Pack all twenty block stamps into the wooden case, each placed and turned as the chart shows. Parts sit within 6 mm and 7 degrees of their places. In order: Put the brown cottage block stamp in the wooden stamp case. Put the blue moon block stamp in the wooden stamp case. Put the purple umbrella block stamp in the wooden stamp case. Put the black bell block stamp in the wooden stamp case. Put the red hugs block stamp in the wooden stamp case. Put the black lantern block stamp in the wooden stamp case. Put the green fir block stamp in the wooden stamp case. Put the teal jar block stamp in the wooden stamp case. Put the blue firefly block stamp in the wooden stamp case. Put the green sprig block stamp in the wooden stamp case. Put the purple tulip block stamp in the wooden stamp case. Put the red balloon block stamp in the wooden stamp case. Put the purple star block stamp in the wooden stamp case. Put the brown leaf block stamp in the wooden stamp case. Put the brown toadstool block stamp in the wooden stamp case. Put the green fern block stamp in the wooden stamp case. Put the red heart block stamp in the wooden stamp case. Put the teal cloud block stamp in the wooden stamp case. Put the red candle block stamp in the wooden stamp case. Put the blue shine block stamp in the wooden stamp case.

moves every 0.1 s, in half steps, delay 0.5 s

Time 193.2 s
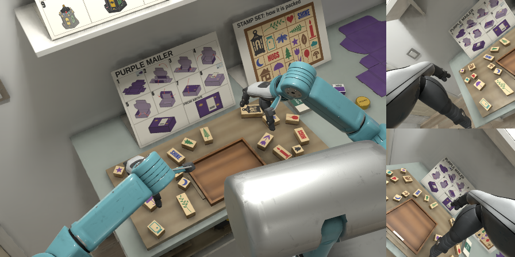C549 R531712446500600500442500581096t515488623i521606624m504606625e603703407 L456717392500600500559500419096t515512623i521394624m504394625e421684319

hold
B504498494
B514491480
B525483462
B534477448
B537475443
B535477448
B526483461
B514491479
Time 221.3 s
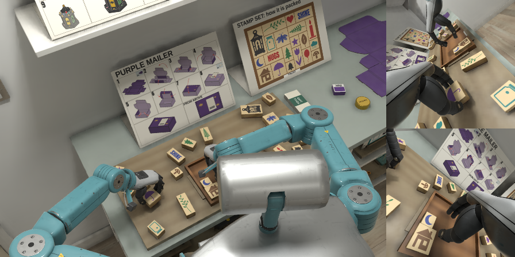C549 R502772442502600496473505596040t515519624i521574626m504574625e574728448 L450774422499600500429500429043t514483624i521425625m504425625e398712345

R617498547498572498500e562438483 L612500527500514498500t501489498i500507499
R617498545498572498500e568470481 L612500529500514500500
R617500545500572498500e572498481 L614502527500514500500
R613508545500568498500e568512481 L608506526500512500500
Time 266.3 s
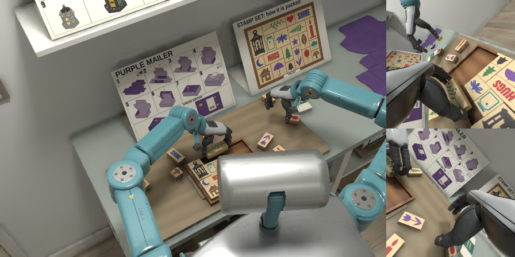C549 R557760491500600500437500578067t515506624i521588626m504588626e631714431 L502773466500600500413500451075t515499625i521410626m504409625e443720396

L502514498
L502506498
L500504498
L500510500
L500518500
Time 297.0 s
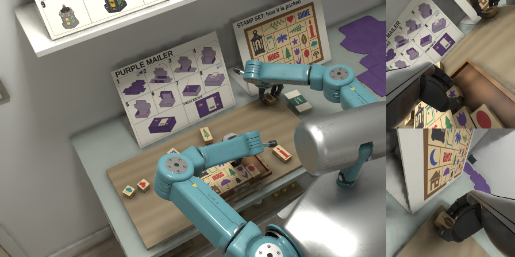C549 R556783533500600500581500559033t515521625i521569626m504570625e598722484 L517781461499600500548500412027t515474625i521432625m505432625e474712395

Rt501514497i499492497m500498498 L500500502498500500500t500501500i500499500m500499500
Lt500501500i500499500m500499500
Ri499492498 L498498502494498496500t500502500i500498500m500498500
Rt501511498 L493494508465496479500t500502500i500497500m500497500e502514502
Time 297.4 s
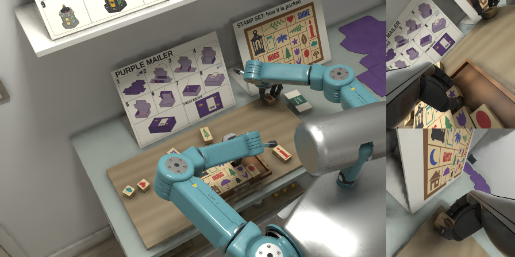C549 R556783533500600500581500559028t515523625i521566626m504566626e598722484 L517781461499600500548500412027t515474625i520432625m505432625e474712395

R500498500 L491490513439494463500t500506500i500494500m500494500e517522517
R500484500 L500490504452496470500i500496500e515512515
R500464500 L511492487487500489500t500504500m500497500e500498500
R498446494500494500500 L514494473
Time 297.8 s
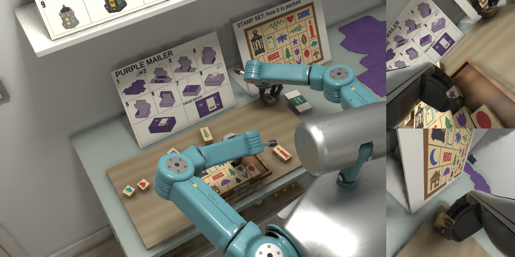C549 R556783533500600500581500559027t515524624i521565625m504566625e598722484 L517781461499600499548500412030t515476625i521431625m504431625e474712396

R497442488500486500500 L512498471
R492458473500466500500 L510502481
R483476455500444500500 L505502490
R481488440500428500500e561478513 L500500498
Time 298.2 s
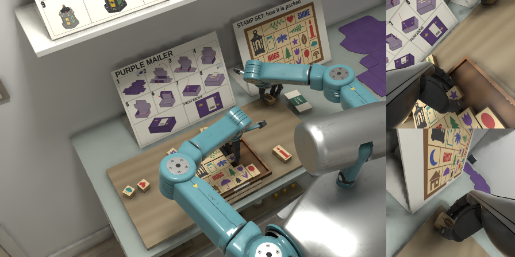C549 R556782533500600500581500559027t515524624i521565626m504566625e598721484 L517780461517594469547465419039t515480625i521426625m504426625e476715398

R479494436500422500500e560480509 L496498506502500502500
R479500434498422500500e556488506 L495486508512502507500
R479502434498420500500e552494504 L496472506523506512500
R479502434498420500500e550496502 L484468497531516514500
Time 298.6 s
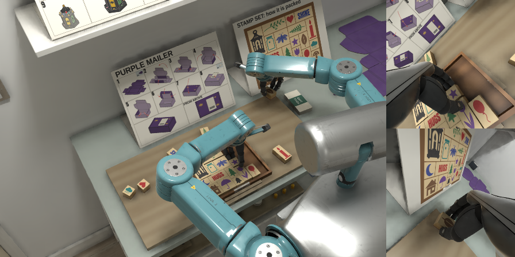C549 R554771531500600500573500568027t515524624i521565626m504566625e603715486 L519779456517594471547466418041t515482625i521426625m504425625e474714396

R477500434498420500500 L469468490531530512500
R477500434498422500500 L445480484527548510500
R477500434498422500500 L423492480523564508500e430500398
R479500440498426500500 L415500477514568503500
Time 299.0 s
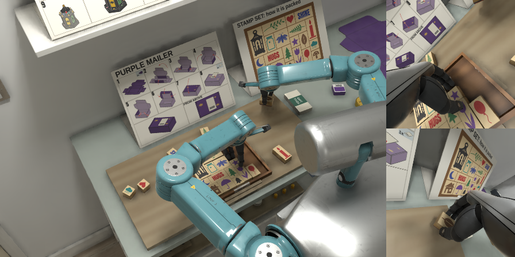C549 R550770518500600501527499596027t515524624i521565626m504566625e616712488 L519778457515595474547470417041t515482625i521426625m504425625e474714395

R482500444498432502500e526496496 L417500480504568500500
R484502449498438502500 L421500484500566500500
R484500453500442500500 L423498486502562500500
R484502453500442500500 L425502486500558500500
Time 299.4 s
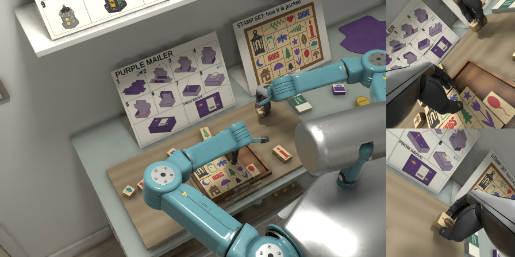C549 R545770504501600500469500595027t515524624i521565626m504566625e626712488 L512772456503600494530493405041t515482625i521426625m504425625e465710385

R482500450498438500500 L425504486500560500500e491550481
R482500444498430500500 L421508484500566500500
R479500438498424500500 L425516484500564500500
R477502436498420500500e476496502 L443518490500552500500
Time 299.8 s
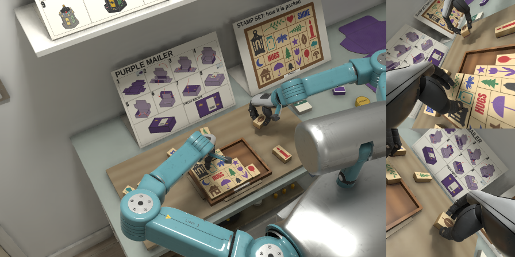C549 R541770491500600500426500568027t515524624i521565626m504566625e631711487 L494772452500600499481499402041t515482625i521426625m504425625e455710366

R479506436500422500500 L466518493500532500500
R480508442500428502500 L486510497500514502500
R484512451498440502500 L496502498500504502500
R487514463498452500500
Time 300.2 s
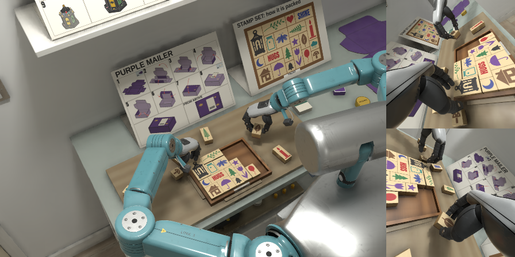C549 R538770480501600500404500527027t515524624i521565626m504566625e632712487 L478773449500600500441500419041t515482625i521426625m504425625e453719361

R492512475500470500500
R497506488500486500500
hold
hold
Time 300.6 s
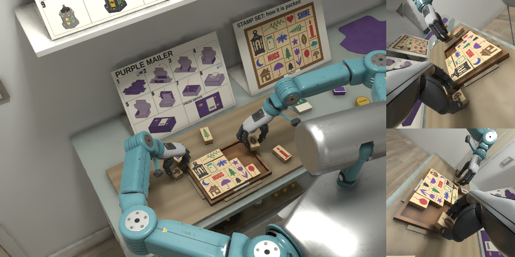C549 R533771467500600500404500473027t515524624i521565626m504566625e626713488 L469776448500600500422500437041t515482625i521426625m504425625e454723365

hold
hold
R500502502
R502502502
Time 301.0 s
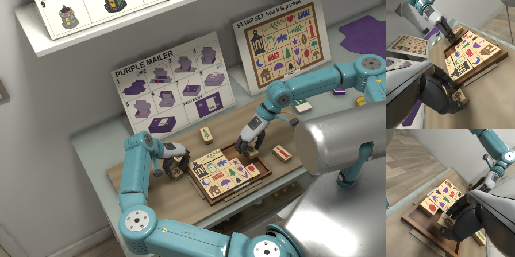C549 R531773461500600500413500450027t515524624i521565626m504566625e621716488 L469776447500600500422500437041t515482625i521426625m504425625e454723365

hold
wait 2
R498516498500504500500 L500514500
R496530496498506500500 L500526500
R499534492 L500532500
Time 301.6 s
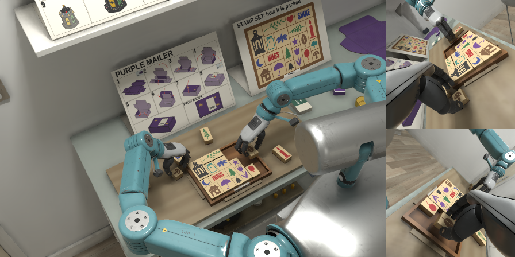C549 R531773462500600500413500450027t515524624i521565626m504566625e621716488 L469776448500600500422500437041t515482625i521426625m504425625e454723365

R503530492500502500500e496506500 L500530500
R505522492 L500520500
R504514496
R502508498
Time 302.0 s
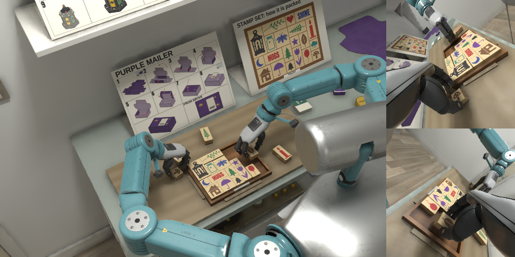C549 R531776461500600499412500452027t515524624i521565626m504566625e621717488 L469778447500600500422500437041t515482625i521426625m504425625e454723365

hold
hold
Rt501506499i500496499m500499500 Lt500493500i500504501m500505500
R502500500500500502500t500501500i500501500m500500501
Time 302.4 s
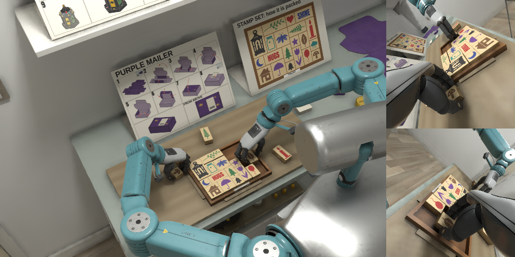C549 R531781460500600499412500453027t515524624i521565626m504566625e620719488 L469783448500600500422500437041t515482625i521426625m504425625e455726365

Rt500499500m500501500 Lt500493500i500505500m500505500
R502500500498500506500t500498500i500501500m500502500 Lt500494500i500507500m500505500
R506496500484496529500t500497500i500501500m500502499 Lt500494500i501507500m500505500
R510492505472492552500t500496500i500502500m500503500 Lt500498499i500502499m500501499
R499490508481496539500t500491500i500512499m500508500 Lt500494498i500503498m500501499
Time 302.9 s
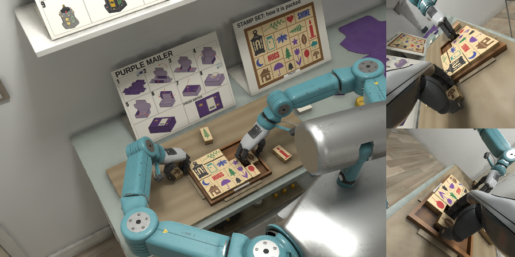C549 R532782460500600499412500453027t515524624i521565626m504567625e620719488 L469783448500600500422500437037t515479625i521427626m504427625e455726365

R480494504497500510500t500485500i500515499m500512500 Lt501489497i500505498m500502499
R469496492t500484500i500512500 Lt501487497i500507499m500503499
R473498486t500488500i500505500 Li500507499m500504499
R479500484t500499500 Lt501489498
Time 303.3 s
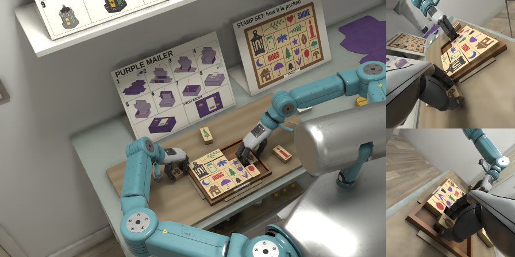C549 R532781459486599491414484452031t515522624i521568626m504569625e625722488 L469783448500600500422500437028t515475625i521432626m504432626e455726365

R483500487t500503500e480492502
R487500489
Rt500503500
R504500500
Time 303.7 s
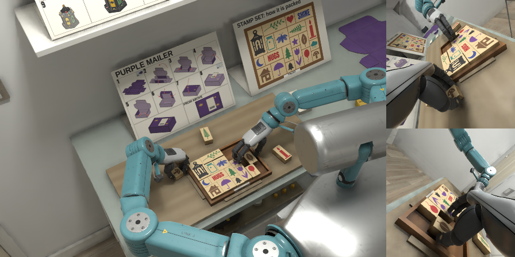C549 R528779459477596487417473452058t515508624i521582626m503580625e629728487 L469783447500600500422500437027t515473624i521432626m504431625e455726365

R508496505500502498500
R508484505505504488500t500502500
R504472504510508479500t500502500
R495464512512518475500
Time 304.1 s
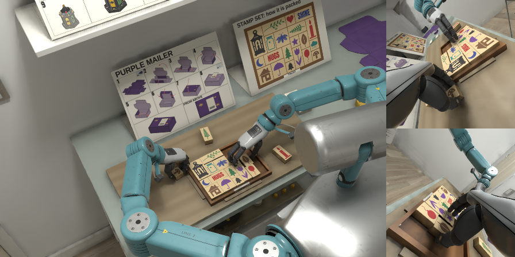C549 R525780456477596487417473452058t515508624i521582625m503581625e624727487 L469783448500600500422500437027t515473625i521432626m504431625e455726365

R488468523510528475500 L500496498
R483480541508544479500 L500478500
R478492554507558483500 L502460500
R477498562505566490500e476468496 L512446501500494500500
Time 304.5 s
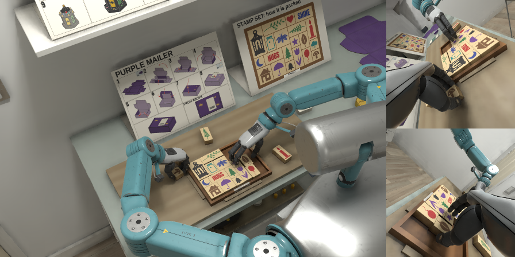C549 R526777457481598490414479453056t515510624i521582625m503581625e624725488 L469783448500600500422500437027t515473625i521432626m504431625e455726365

R475498564502570496500e478478496 L528444500500484500500e491464483
R477498566500572500500e478490496 L562460503500464500500
R475496564500572502500e472496496 L592480505500448500500
R479494561500564502500e472498496 L604494504500442498500
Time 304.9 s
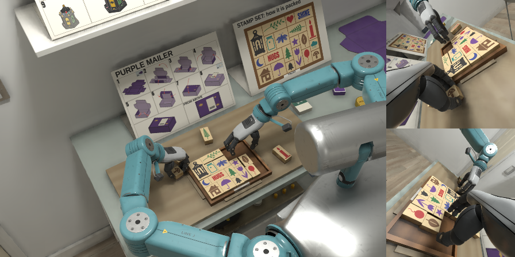C549 R524772464497600499403497476055t515511624i521582625m504581625e618713488 L469780448500600500422500437027t515473625i521432626m504431625e454725365

R480492555500558500500e466494493 L600498504500444498500
R482492551502554500500 L598500504500446498500e510488529
R482492547502552500500 L600500504500444498500e515516545
R482494545500550500500 L604500506500440498500e527518570
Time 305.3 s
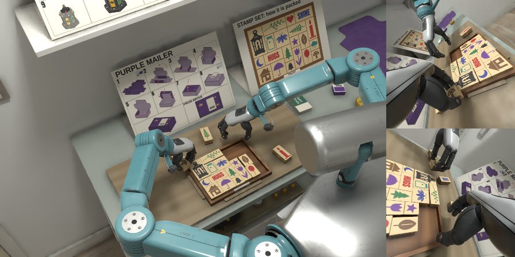C549 R519772478500600500403500526055t515511624i521582625m504581625e613709487 L478771448499600500435499424027t515473625i521432626m504431625e453718362

R485494539500542500500 L612498509502434500500
R490494531502532500500 L620498509502430500500
R494496520502520500500 L618502509502432500500
L610508507502436500500
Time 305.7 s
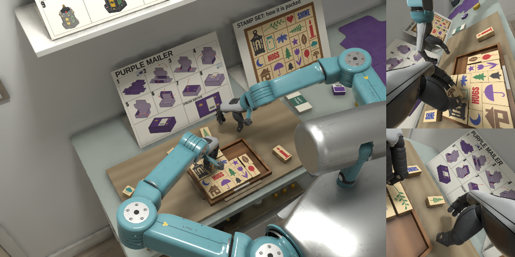C549 R515770489500600500423500563055t515511624i521582625m504581625e606707486 L500770448499600499470499405027t515473625i521432626m504431625e454712364

L588514505502448500500e597510594
L564516503500462500500
L534512501500480500500
Lt502490497i499508498
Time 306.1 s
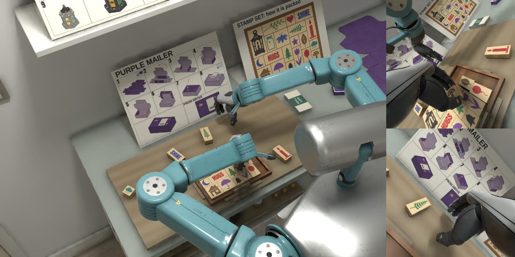C549 R512769497500600500443500582055t515511624i521582625m504581625e599707484 L524770450500600500517500401027t515473625i521432626m504431625e463715383

hold
hold
hold
hold
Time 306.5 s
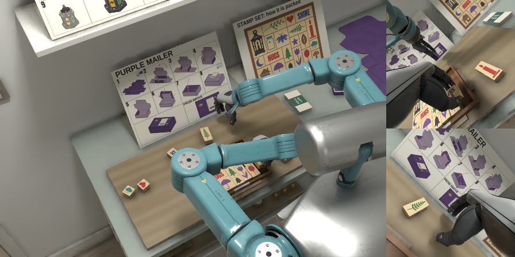C549 R512769497500600500445500583055t515511624i521582625m504581625e598707484 L541773451500600500549500413027t515473625i521432626m504431625e483717403

L500514502500502500500
L498528502500504502500
L498526500
L498516498
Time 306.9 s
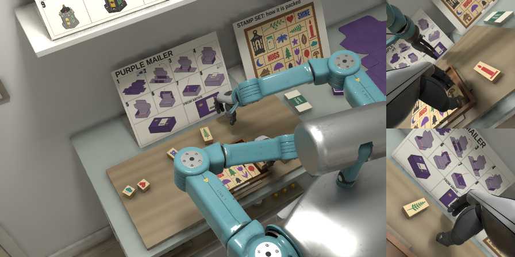C549 R512769497500600500445500583055t515511624i521582625m504581625e598707484 L541773451500600500549500413027t516473624i521432626m504432625e484718404

L500516500
L500520500
L502520498
L502516496
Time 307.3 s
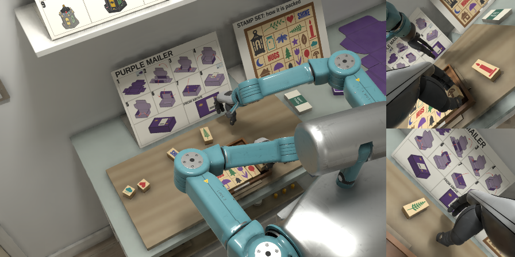C549 R512769497500600500445500583055t515511624i521582625m504581625e598707484 L541777451499600500548501412027t516473624i521432626m504432625e484719404

L502508496
hold
hold
Rt500498500i500503500m501503500 Lt500493499i500506499m500503499
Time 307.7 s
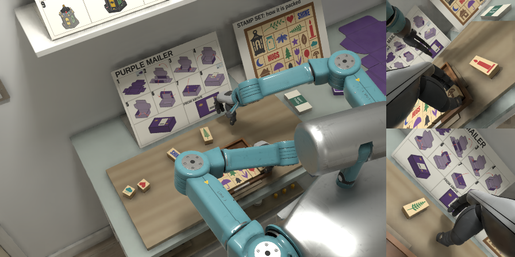C549 R512769497500600500445500583055t515511624i521582625m504581625e598707484 L541780451499600500548501412027t516473624i521432626m504432625e484722404

Rt500492500i500509500m501509500 L500502498t500498500i500502500m500501500
Rt500487500i500513500m500513500 Lt500501500i500499500m500499500
Rm500511500 Lt500501500i500499500m500499500
Lt500502500i500498500m500498500
L500498500t500503500i500498500m500498500
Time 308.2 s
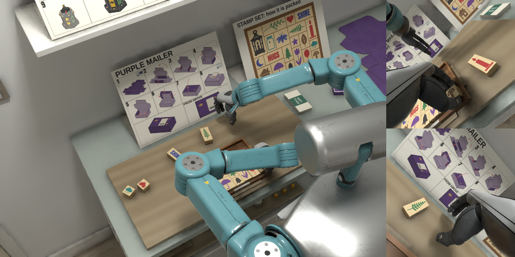C549 R512769497500600500445500583055t515511624i521582625m504581625e598707484 L541781450499600500548501412026t516473624i521432626m504431625e485723404

L500486500t500507500i500495499m500495499
L496472500500500498500t500512500i500491499m500491499
L476458496i500493500m500493500e477470484
L450454492498496500500t499506500i500496500e460464471
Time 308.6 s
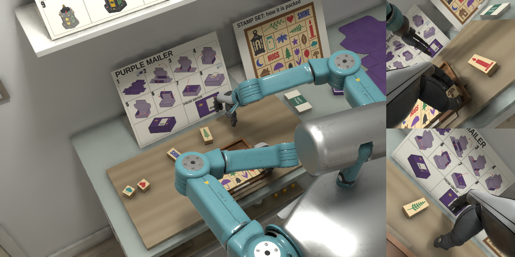C549 R512769497500600500445500583078t515500624i521594626m504593625e598707484 L541781450499600500548501412029t516474624i521430626m504430626e485723404

L421468490500492500500e441474453
L401490486500490500500e431490438
L385500485500490500500e427496426
L379500485500490500500e430496416
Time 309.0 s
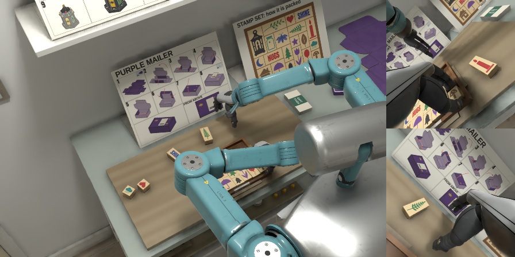C549 R512769497500600500445500583082t515498624i521595625m504595625e598707484 L541779450500600500548500412040t516480624i521424625m504425625e484721404

L377500482500488500500e435496411
R496500498500502500500 L377500482500488500500e447496412
R483508493500508500500 L377500482498488500500
R465514483500516500500 L377500484500488500500
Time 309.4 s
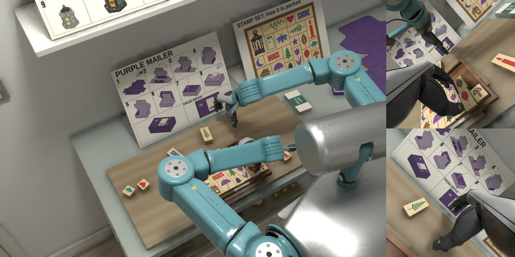C549 R512769497500600500445500583082t515498624i521595625m504595625e598707484 L526772448500600500552500414050t515486624i521421625m504421625e473716395

R440524471500528500500 L375500482500488500500
R422528466500536500500 L375500482500490502500e478498426
R432528469500530500500 L375500482500490502500e485494437
R454522476500522500500 L379502485500488500500e488498443
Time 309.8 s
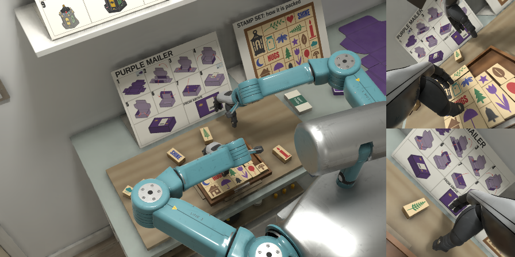C549 R512769497500600500445500584082t515498624i521595625m504595625e598707483 L500772445500600500558500419050t515486624i521421625m504421625e459715376

R479512490 L387506485500488500500e492504451
R492504497 L395514486500490500500e495508463
L417518488500492502500e498508478
L440518491500494502500
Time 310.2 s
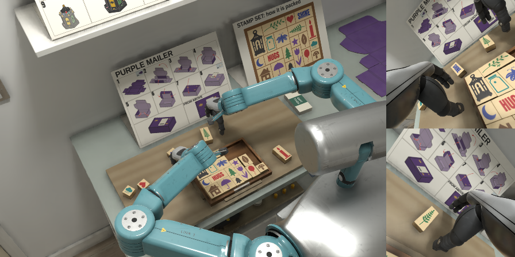C549 R500773492500600500461500592082t515498624i521595625m504595625e582711477 L474772441500600500565500424050t515486624i521421625m504421625e452716359

L470512496
hold
L498500500
hold
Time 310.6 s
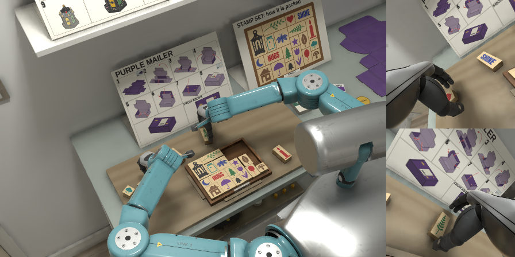C549 R494776489500600500471500596082t515498624i521595625m504595625e574714471 L449774438501600500571499429050t515486624i521421625m504421625e450716349

R500502500t500503500i500498500m500497500
R500514500500502500500t500506500i500495500m500495500
R500526500m500495500
R500530500t500505500i500495500m500495500
